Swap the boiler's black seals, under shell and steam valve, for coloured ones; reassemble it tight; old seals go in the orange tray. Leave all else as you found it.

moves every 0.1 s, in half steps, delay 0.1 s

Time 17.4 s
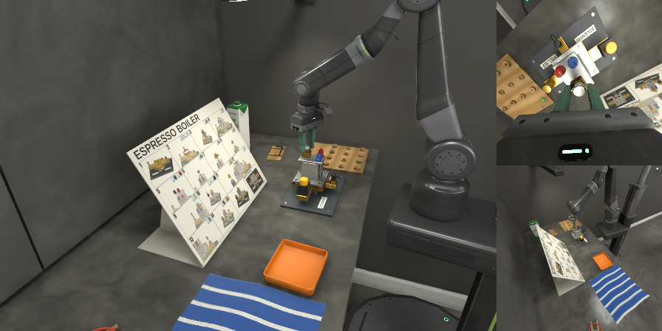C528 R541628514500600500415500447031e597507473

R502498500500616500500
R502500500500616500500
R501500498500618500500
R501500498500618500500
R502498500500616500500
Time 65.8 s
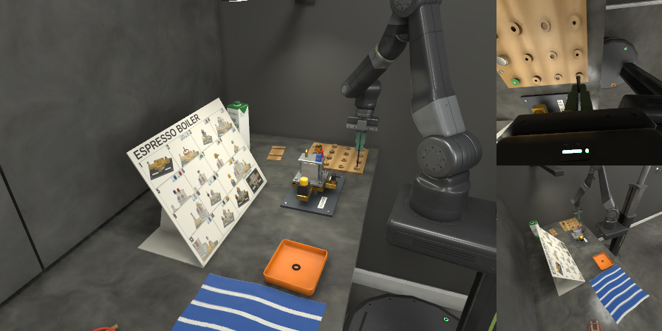C528 R598646547494599485592500461004e609512502

R502458500502496500500
R501432498502474500500
R501406498504450499500
R494400493506440499500
R484416483506440499500
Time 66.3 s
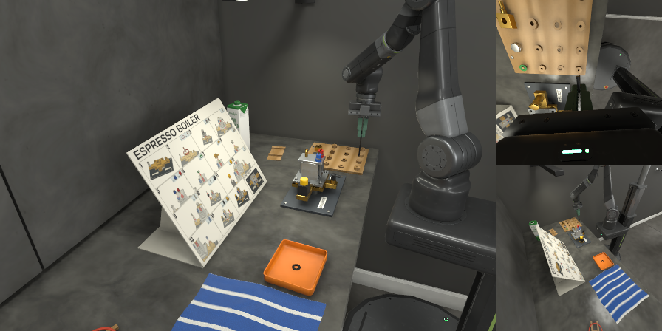C528 R598630548496599486598501478004e614507491

R455448465506438499500
R428480445504436501500
R412496432504436501500
R408500429505434503500
R406500429505434505500
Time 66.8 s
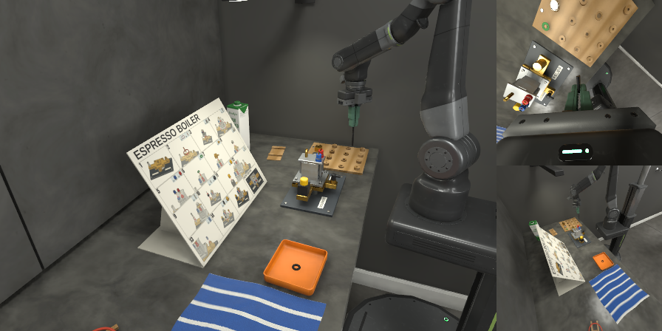C528 R585618537504600492594499535004e616504476

R406500429505434505500
R413506434503436505500
R425516441501438506500
R450536462501446506500
R478548483501458506500
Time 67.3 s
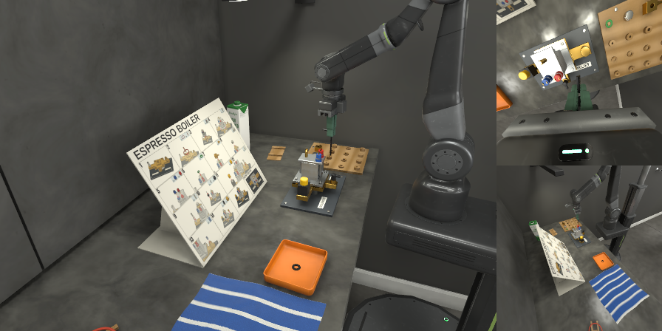C528 R562620520503600499557499582004e611504470

R493536496501476504500
hold
hold
R502500500
hold
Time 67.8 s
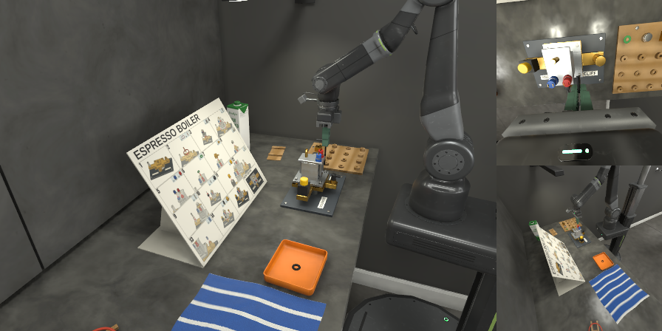C528 R558627518501600500540500592004e607505472

hold
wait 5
R502498501
hold
hold
R500500498
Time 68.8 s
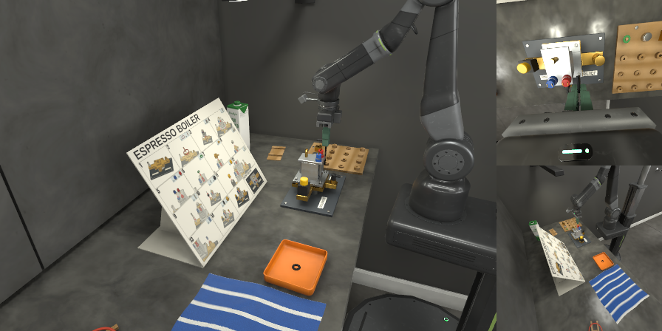C528 R559627518501600500540500592004e607505472

R500500498500504500500
R504502499500534500500
R506502499500570500500
R508504498500594500500
R505504497500604502500
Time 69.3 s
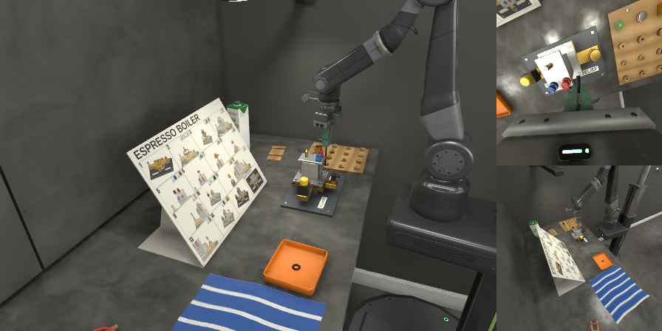C528 R559627518501600500568500573004e607505472

R505506497500610502500
R505506497500610500500
R504508499500610500500
R502508500500610500500
R502508500500610500500
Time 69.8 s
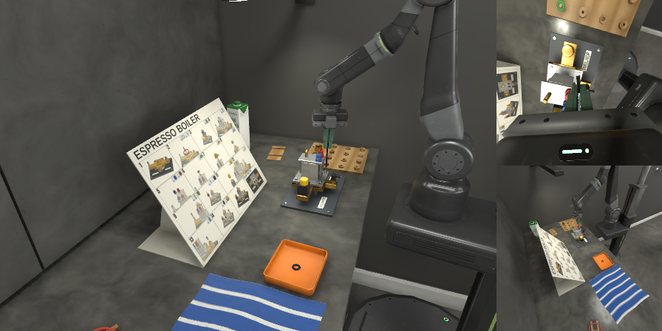C528 R560629518500600499598500481004e607505472

R502508500500604502500
R502510500500580502500
R500512500500552500500
R500512500500526500500
R500510500
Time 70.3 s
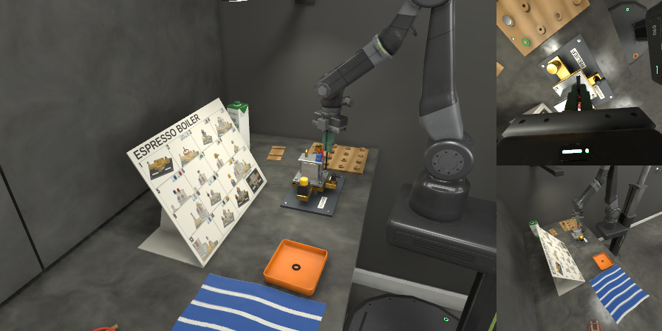C528 R560632518499600499561500421004e605505474

R501508498500502500500
R502506500
hold
R502502500
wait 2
R502502500500450500500
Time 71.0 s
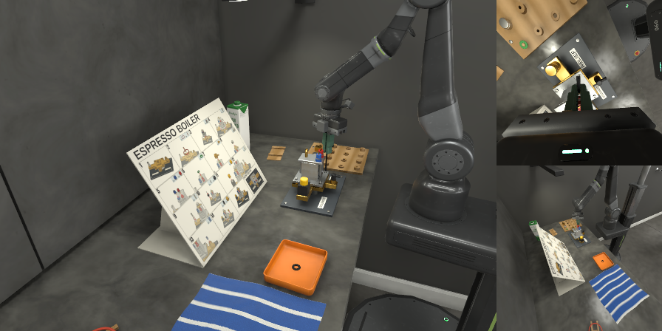C528 R560634518499600499560500420004e604506474

R500502500502402500500
R500502500502380500500
R500502500500378498500
R500502500500378498500
R502502500502378500500
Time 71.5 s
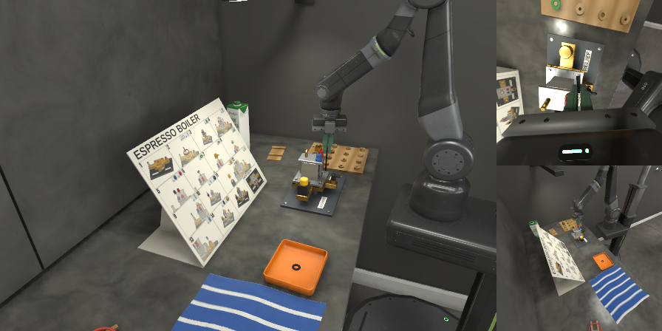C528 R560634518500600499600500497004e603506474

R502502500502378500500
R500502500500378500500
R500502500500380500500
R500502500500380500500
R501502498502378500500
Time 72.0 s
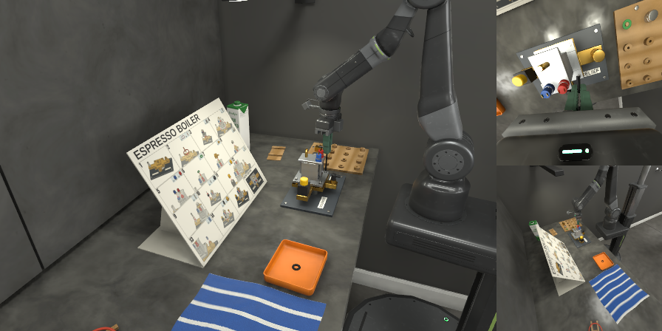C528 R560633517500600499548501587004e603506474

R501500498502386500500
R502494500500428500500
R500488500500480500500
R500488500500540500500
R502494500500584500500
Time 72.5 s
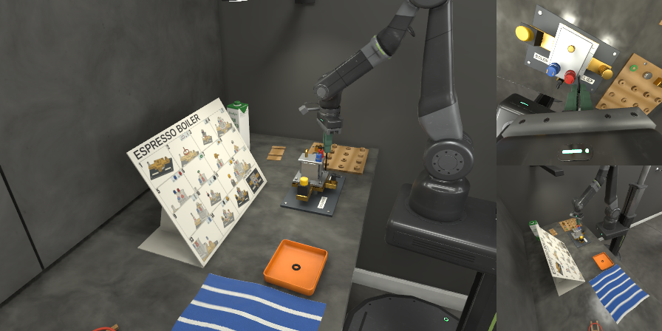C528 R560632517500600500491500600004e604505474

R502500500500604500500
R502500500500608500500
R502500500500610500500
R502498500500610500500
R502498500500610500500
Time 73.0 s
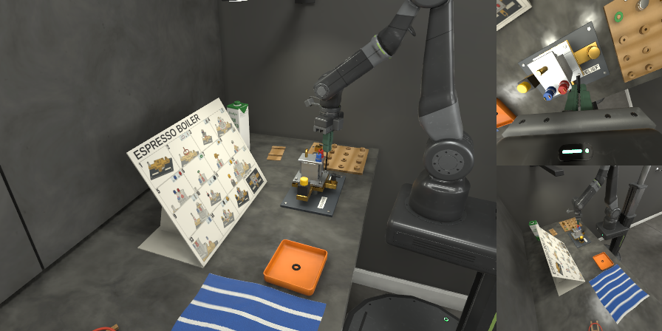C528 R560632518500600500576500564004e604505474

R500500500500610500500
R502500500500608500500
R502500500500608500500
R502498500500610502500
R502498500500610502500
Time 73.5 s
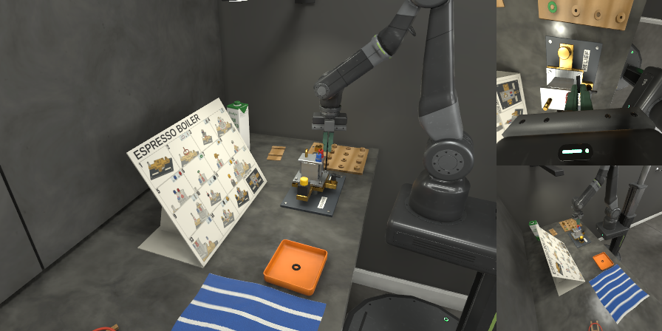C528 R560632518500600499595500470004e605505474

R502498500500610500500
R502500500500610500500
R501500498500608500500
R501502498500602500500
R500504500500564500500
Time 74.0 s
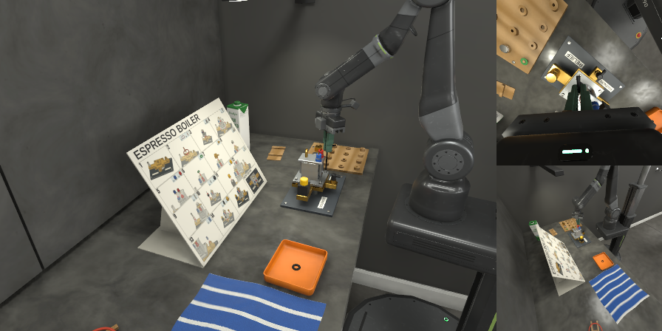C528 R560632517499600500526500403004e605505473

R500506500500524500500
R500506500
R501506498
R502504500
hold
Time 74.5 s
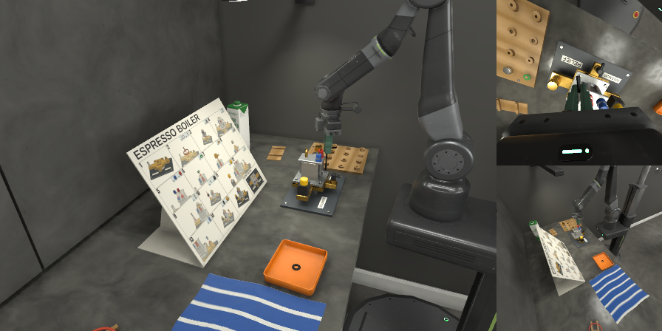C528 R560633517499600500507500400004e604506474

hold
R502502500500456500500
R500502500502410500500
R500502500502392500500
R500502500500390500500
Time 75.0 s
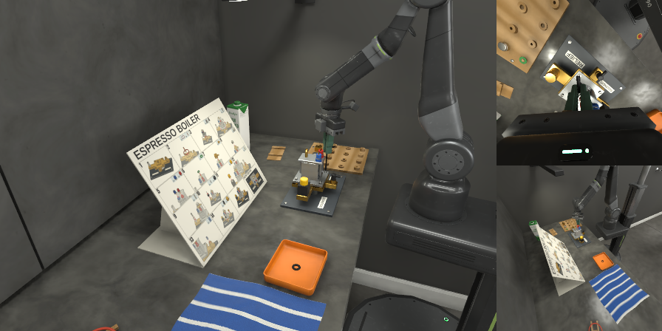C528 R560633517499600500546501411004e604505474

R500502500500390500500
R500502500500388500500
R500502500500388500500
R500502500500388500500
R500502500502390500500
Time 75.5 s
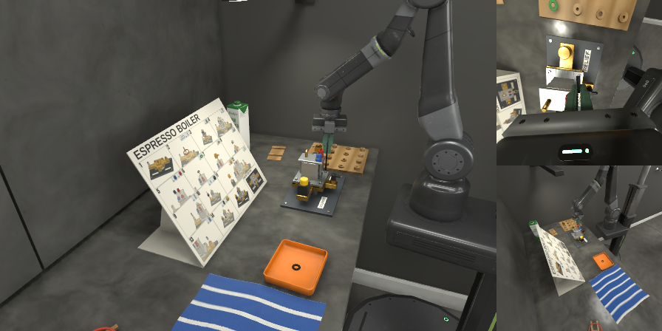C528 R560633518499600499600501492004e604506474

R500502500502390500500
R500502500502388500500
R500502500500388500500
R502502500500388500500
R502502500502390500500
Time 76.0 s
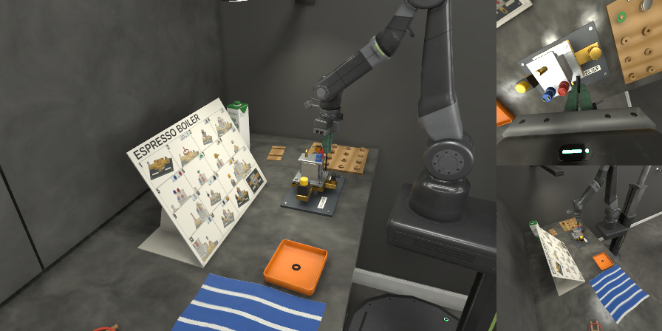C528 R560633517500600499560501580004e603506474

R502502500502390500500
R500500500502396500500
R500494500500432500500
R502488500500482500500
R502488500500540500500
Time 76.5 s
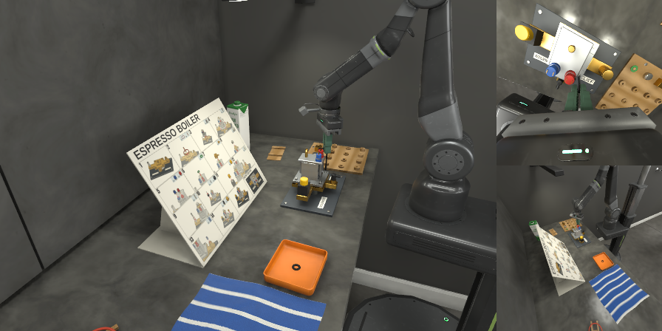C528 R560633517501600499486501599004e603506474

R502496500502584500500
R500500500500606500500
R500500500500610500500
R502498500500610500500
R502498500500608500500
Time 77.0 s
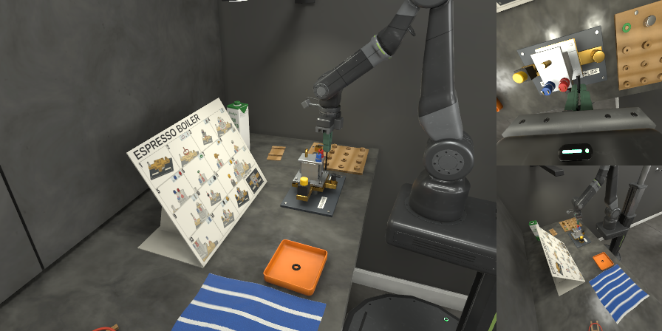C528 R560632518501600500562500578004e604505474

R502500500500608500500
R502500500500610502500
R502500500500610502500
R502498500500610500500
R502498500500610500500
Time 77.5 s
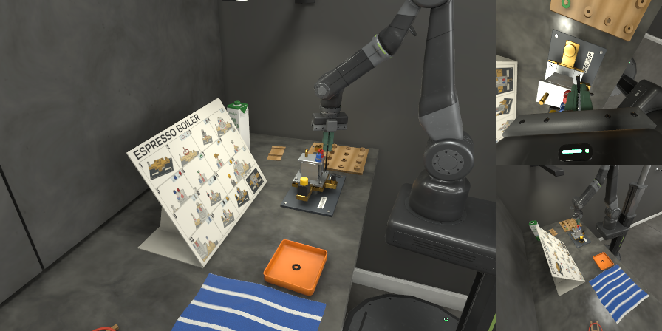C528 R560632518500600500599500490004e605505474

R502498500500610500500
R501500498500608500500
R501500498500608500500
R501500498500610500500
R502500500500602502500
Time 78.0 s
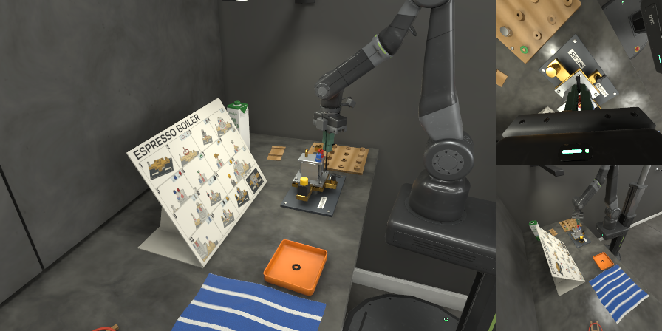C528 R560632517500600500544500410004e605505473

R500504500500564502500
R500506500500524500500
R500508500
R502506500
R502504500
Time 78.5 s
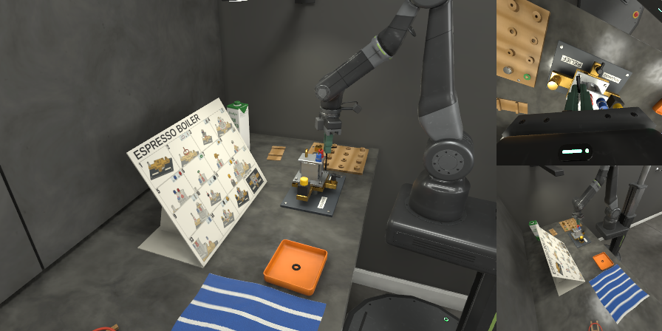C528 R560633517499600500507500400004e604505474

hold
hold
R502502500500456500500
R500502500500412500500
R500502500502392500500
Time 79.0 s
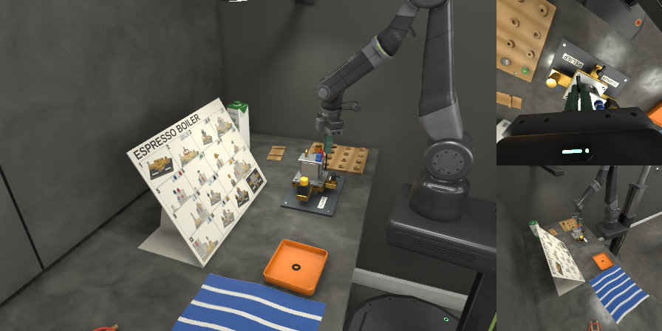C528 R560633517499600500528500404004e604505474

R500502500502388500500
R500502500500388500500
R500502500500390500500
R500502500500390500500
R500502500500388500500
